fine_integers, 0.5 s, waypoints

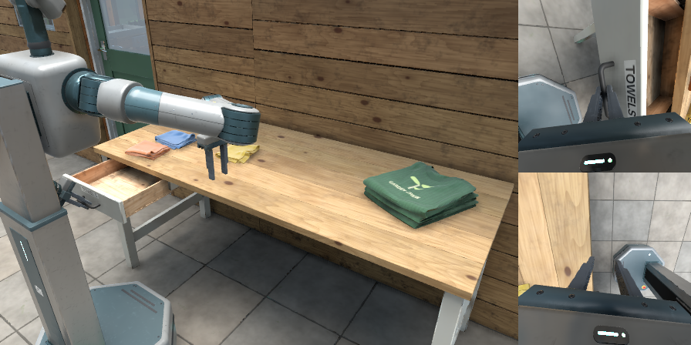R 393 -372 941, -1 0 -100, -99 14 1, 50. L 187 248 692, 66 -1 -75, 75 1 66, 12. Base. Camera -569 -1301 1648, 70 54 -47, 60 -80 -3
39315,-37178,94113,20555,-23666,-73,4989,18733,24757,69152,17919,18021,6735,1168,0,0,0

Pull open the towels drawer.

39311,-37199,94115,20559,-23669,-75,4989,17084,24817,69216,17963,18020,6735,0,14,-4,0
